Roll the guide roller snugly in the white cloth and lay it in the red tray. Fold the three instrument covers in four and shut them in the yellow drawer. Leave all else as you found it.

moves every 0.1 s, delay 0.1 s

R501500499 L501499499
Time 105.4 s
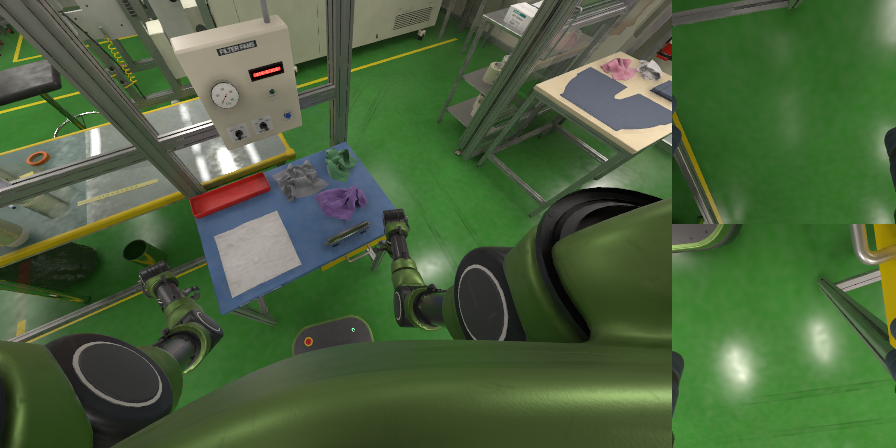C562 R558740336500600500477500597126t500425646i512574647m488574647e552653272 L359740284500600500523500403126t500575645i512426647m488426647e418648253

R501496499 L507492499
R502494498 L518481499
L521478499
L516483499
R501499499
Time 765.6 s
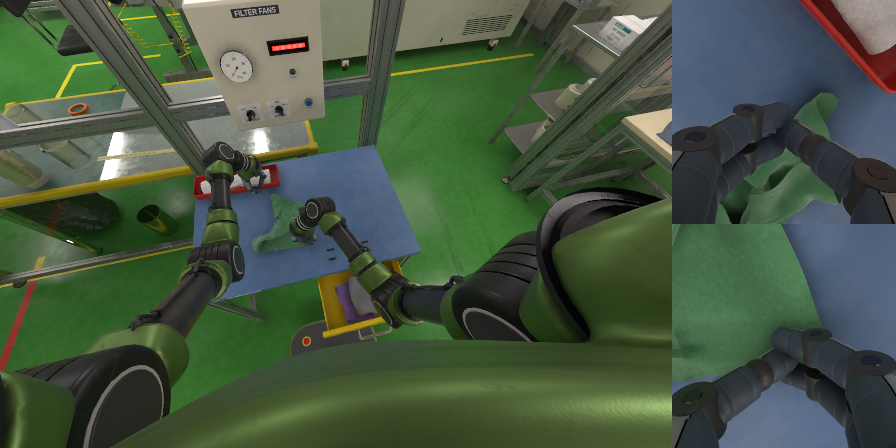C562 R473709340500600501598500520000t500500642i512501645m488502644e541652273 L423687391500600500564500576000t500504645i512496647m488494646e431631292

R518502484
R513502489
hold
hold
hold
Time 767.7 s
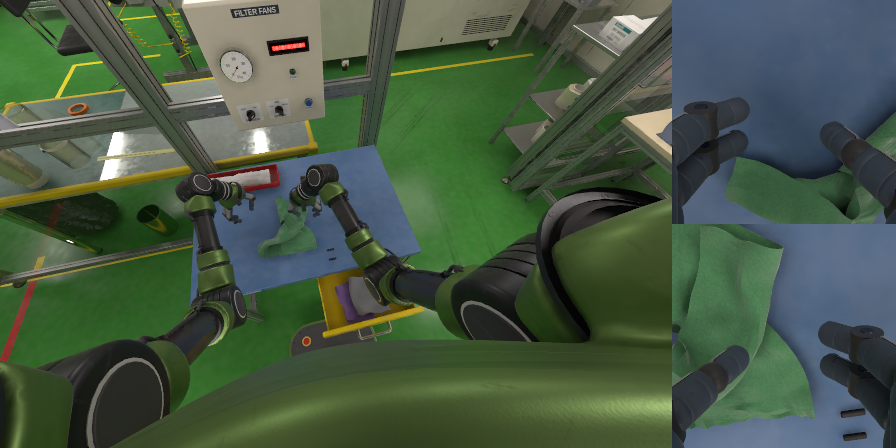C562 R471688366498600509599501513045t500469646i512530647m488531647e532646290 L413687359500600501570499572045t500532645i512470647m488470646e432647265

R467500529505502501500 L505500479500502500500
R463503527505502501500 L506500480500502500500
R462504526505502502500 L506501481500502500500
R461505525505502502500 L506501482500503500500
R462504525505502502500 L506501482
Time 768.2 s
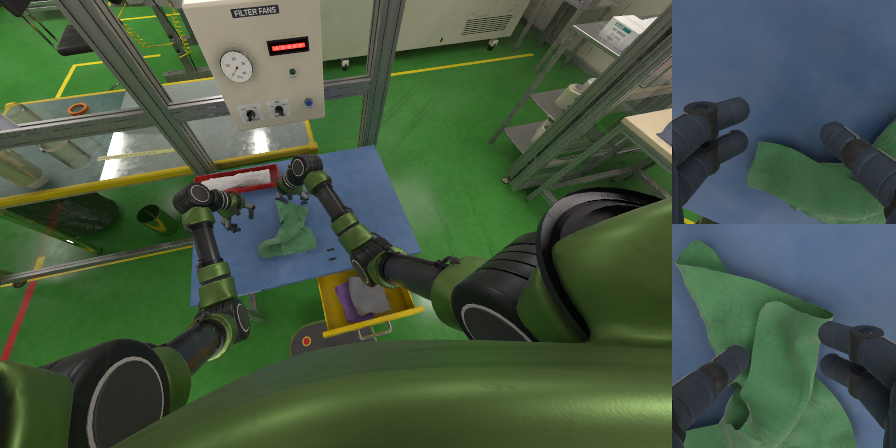C562 R456689378497599516599502511045t500469646i512530647m488531647e523639300 L415687350500600501572500569045t500532645i512470647m488470646e434650258

R462504526505502502500 L507501482499502500500
R461504526505502502500 L507501481499502500500
R464504524505502502500 L506500482500502500500
R474503516 L505500487500502500500
R487501508502501501500
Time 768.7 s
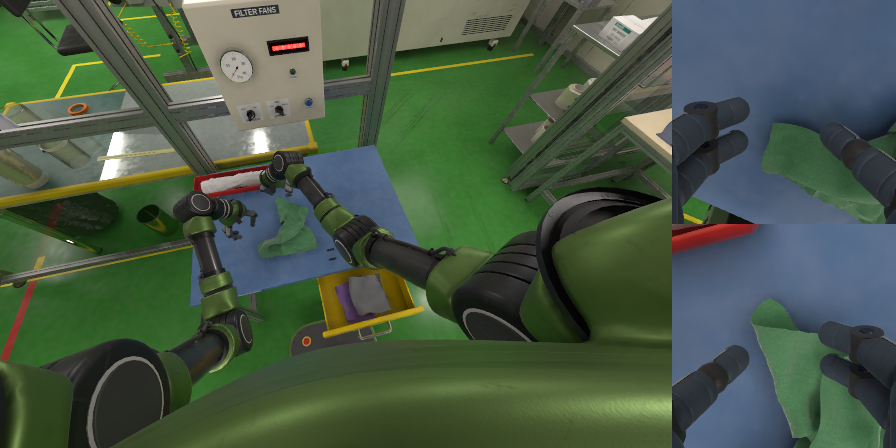C562 R440691389495597522600503508045t500469646i512530647m488531647e512628310 L418688343500600500574500567045t500532645i512470647m488470646e436652252

hold
hold
hold
hold
R501501498 L503502497500494500500t500507500i500492500m500492500
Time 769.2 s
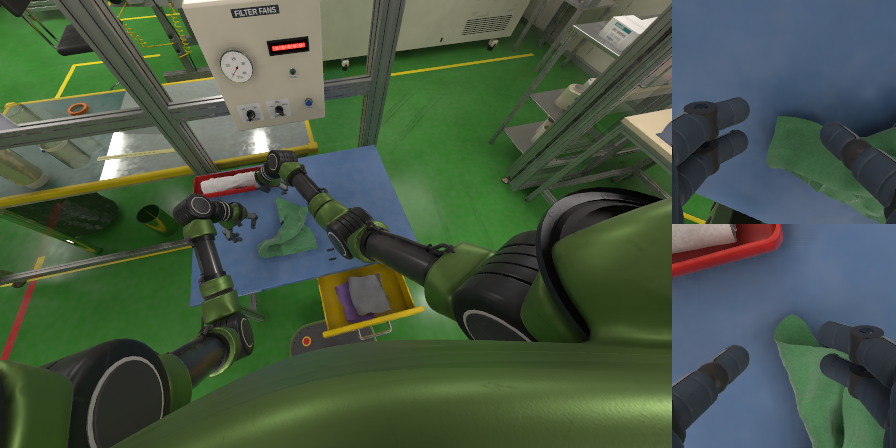C562 R438691391495597523600503507045t500469646i512530647m488531647e511627311 L418688342500600500575500566045t500532645i512470647m488470646e436652252

R501503498501500501500 L505504494500488500500
R501505497 L508506492500483500500
R501505497 L509506492501481500500m500497500
R501505498501500501500 L510506491500481500500
R501505498502500500500 L509506492500481500500
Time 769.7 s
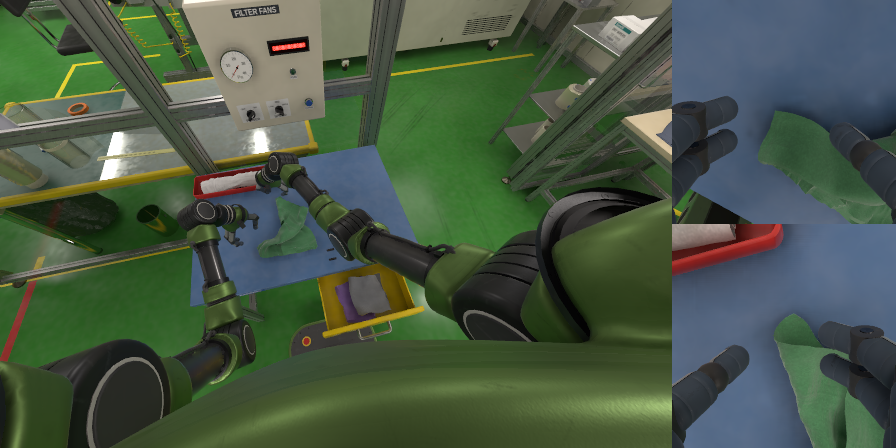C562 R438693390494597524600504507045t500469646i512530647m488531647e511628310 L420690340500600500561500579059t500539645i512463647m488462646e439653246

R501506498 L509506492500481500500
R501505497 L509507492500481500500
R501506497501500501500 L509506492500481500500
R501505497 L509506491500481500500
R501506497501500501500 L509506492501482500500
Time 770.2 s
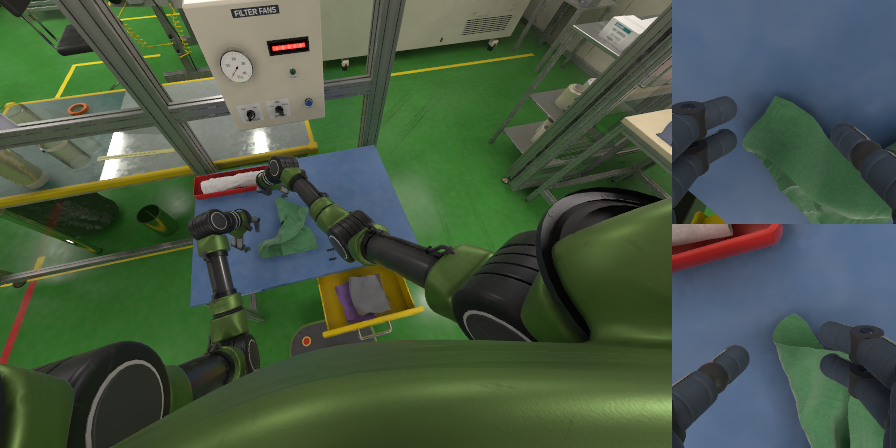C562 R438696390494596526600504507045t500469646i512530647m488531647e512629309 L423693337500600500537500593059t500539645i512462647m488462647e443654239

R501506497 L509508492501482500500
R501508497501500501500 L508510493500483500500
R500509497 L508512493500485500500
R500511497 L507514494500488501500
R500512497 L507516495500490501500
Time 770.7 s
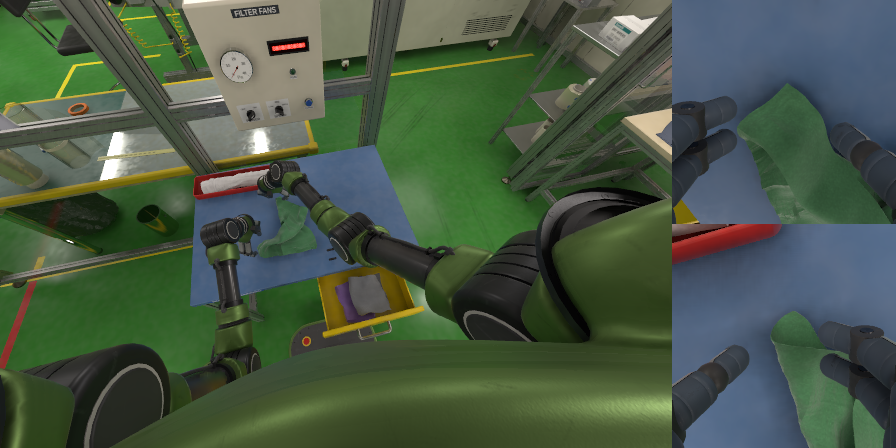C562 R438699389493596527600505507045t500469646i512530647m488531647e512629309 L427697334501600500513500599059t500539645i512462647m488462647e444654233

R501513497 L506517496500492500500
R501513497501500500500 L505518497500495500500
R501514497 L503519498
R501513498 L502518498
R501509499 L501513498
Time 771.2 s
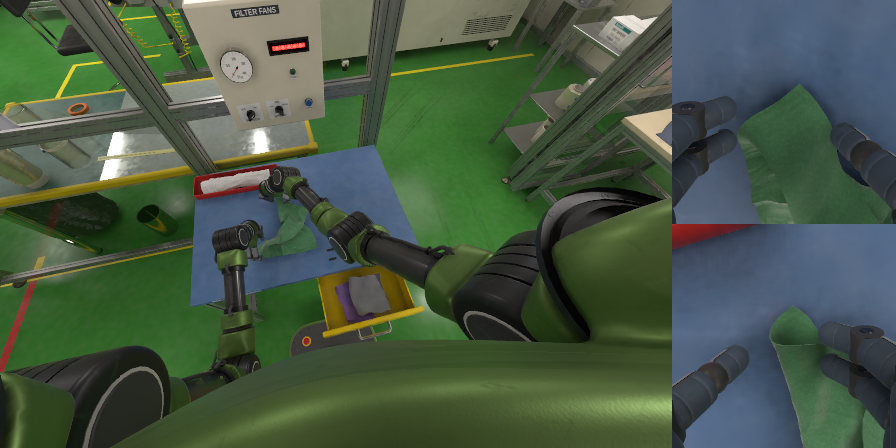C562 R438705388493596527600505507045t500469646i512530647m488531647e511628309 L428705333500600500504500600059t500539645i512462647m488462647e445654231

L501507499
hold
hold
hold
hold
hold
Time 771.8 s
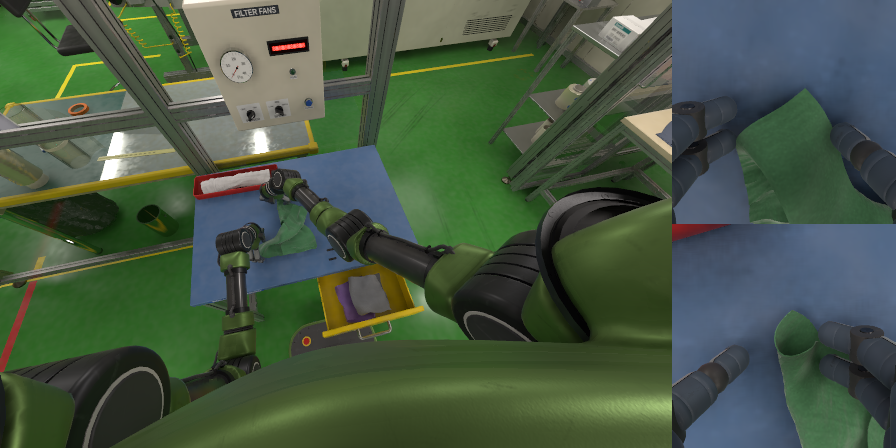C562 R437707388493596527600505507044t500469646i512530647m488530646e511627310 L428708333500600500505500600059t500539645i512462647m488462647e445654231

L504499500500499500500
Rm500501500 L507499500
L509499500
L510499500501500500500
hold
Rm500502501
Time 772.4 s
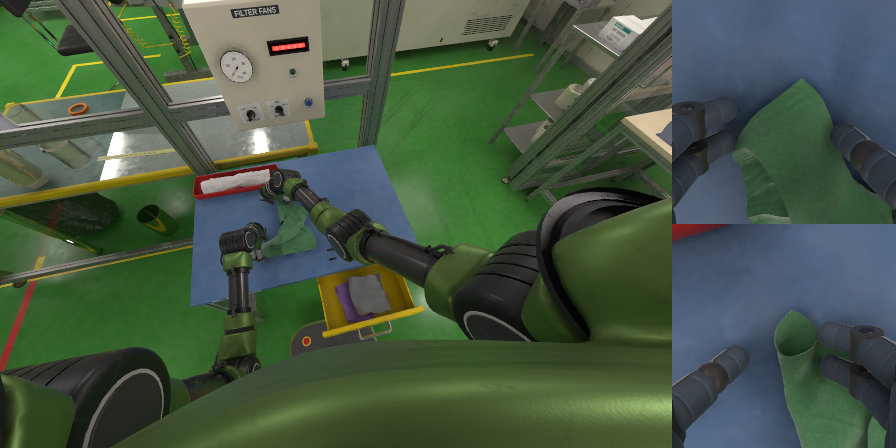C562 R437707388493596527600505507044t500469646i512530647m488530646e511627310 L431707333500600500504500600059t500539645i512462647m488462647e445654230

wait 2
Rt500505500i500494500m500496501 Lt500495500i500505500m500505500
hold
Rt500505500m500495500 Lt500495500i500505500
Rt500505500i500494500m500495500 Lt500495500i500505500m500505500
Rt500505500i500494500m500495500 Lt500495500i500505500m500505500
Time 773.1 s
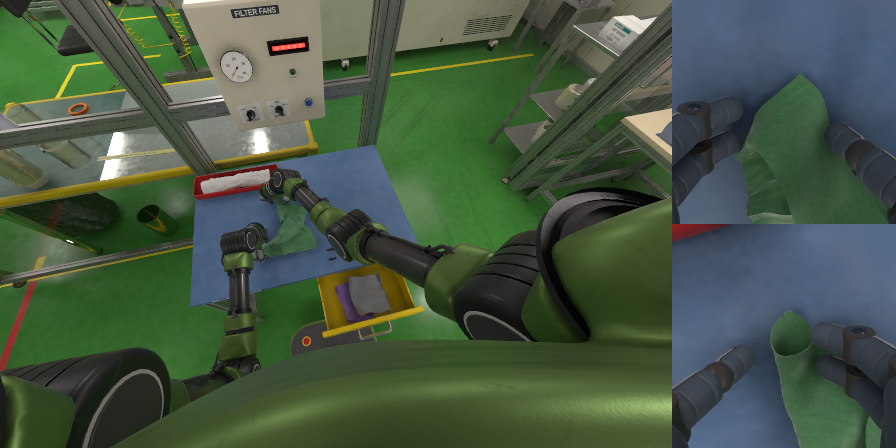C562 R437707388493596527600505507035t500474646i512524647m488527647e510627310 L431707333500600501504499600050t500534645i512467647m488466647e445654230

Rt500505500i500494500m500495500 Lt500495500i500505500m500505500
Rt500505500i500494500m500495500 Lt500495500i500505500m500505500
Rt500505500i500494500m500496500 Lt500495500i500506500m500505500
Rt500505500i500494500m500496501 Lt500495500i500506500m500505500
Rt500505500i500494500m500496501 Lt500495500i500506500m500505500
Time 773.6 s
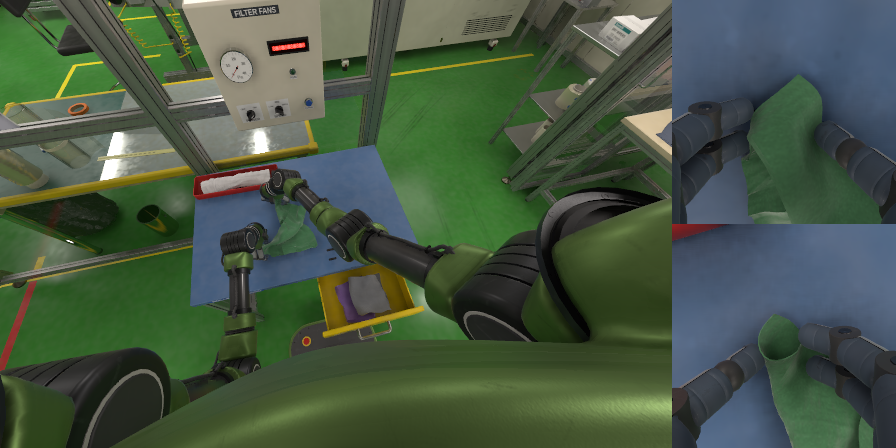C562 R438707388493596527600505507019t500482646i512515647m488520646e511628310 L432707333500600501504499600034t500526645i512475647m488474647e445654230

Rt500505500i500494500m500496501 Lt500495500i500506500m500505500
Rt500505500i500494500m500495500 Lt500495500i500506500m500505500
Rt500505500i500494500m500494500 Lt500495500i500506500m500505500
Rt500506500i500494500m500494500 Lt500495500i500506500m500505500
Rt500506500i500494500m500495500 Lt500495500i500506500m500505500
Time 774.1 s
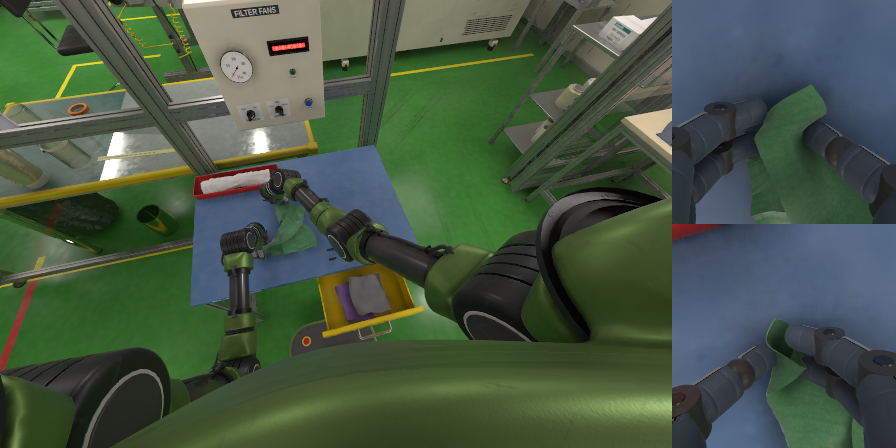C562 R438707388493596527600505507006t500488646i512508647m488514647e511628310 L432707333500600501504499600021t500520645i512483647m488480647e445654230

Rt500506500i500494500m500495500 Lt500495500i500506500m500505500
Rt500506500i500495499m500495500 Lt500495500i500506500m500505500
Rt500506499m500495500 Lt500495500i500506500m500505500
Rt500506499m500495500 Lt500495500i500506500m500505500
Rt500503499m500494500 Lt500495500i500506500m500506500
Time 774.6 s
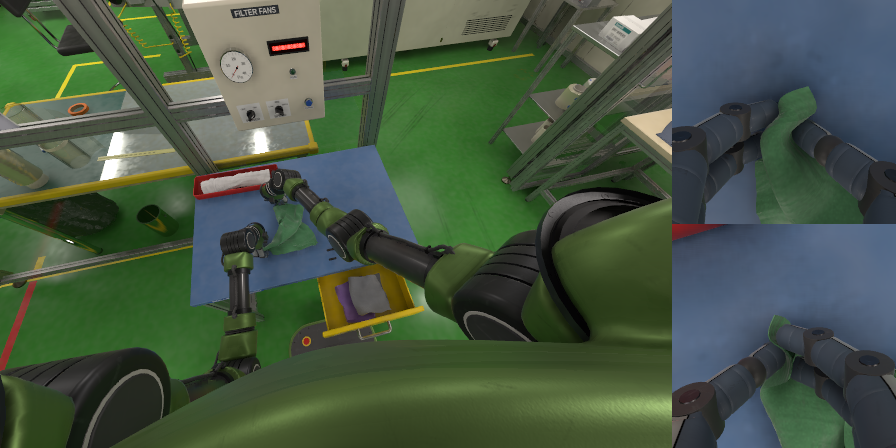C562 R438707388493596527600505507000t500494647i512504648m488508647e511628310 L432707333500600501504499600005t500512646i512491647m488487647e445654230

Rm500494500 Lt500495500i500506499m500506500
Rt500507497i500494497m500495498 Lt500495500i500507499m500506500
Rt500516492i500488494m500490494 Lt500494499m500506499
Rt500523487i500482491m500484491 Lt500494499m500507499
Rt500525486i500481490m500482491 Lt500498499m500507499
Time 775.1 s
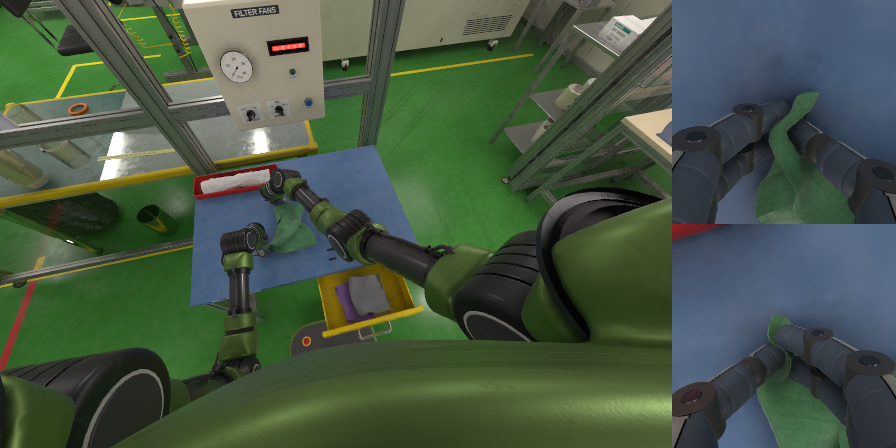C562 R438707388493596527600505507000t500494647i512503647m488507647e511628310 L431707333500600501504499600000t500509647i512496648m488492648e445654230

Ri500481490 Lm500508499
Lt500489495i500509496m500508496
Lt500481491i500515493m500513493
Lt500475486i500519489m500518489
Li500519490m500518490
Lt500477487
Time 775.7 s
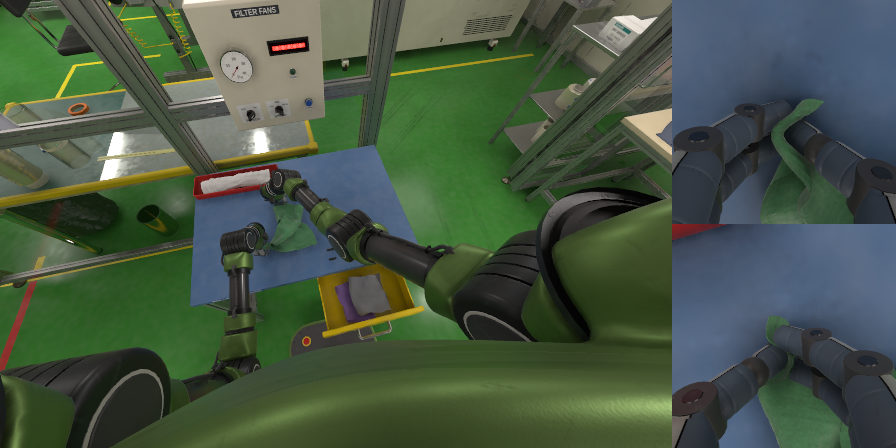C562 R438707388493596527600505507000t500495646i512502647m488507647e511628310 L432707333500600501504499600000t500507645i512497647m488494647e445654230

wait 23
R501498499 L501498500
R501492499e499490502 L501492500e500492502
R501482499e499481502 L501482500e500483502
R501472499e499473501 L501473499e500475501
R501466499e500472500 L501466499e500472501
R501467498e500472500 L501467498e500472501
